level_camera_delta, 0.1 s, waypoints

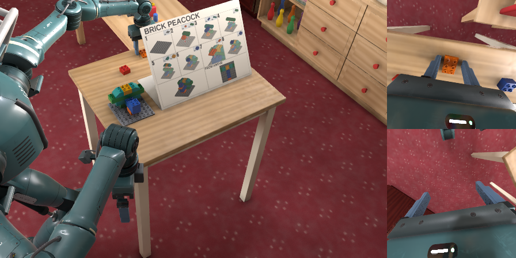R -114 864 564, 0 100 0, -6 0 100, 110. L -148 1064 1416, 0 100 0, 88 1 47, 50. Base. Camera 1077, 4 74 68, 100 -6 0

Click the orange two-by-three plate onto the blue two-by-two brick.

L500500500500499500460 B500500500
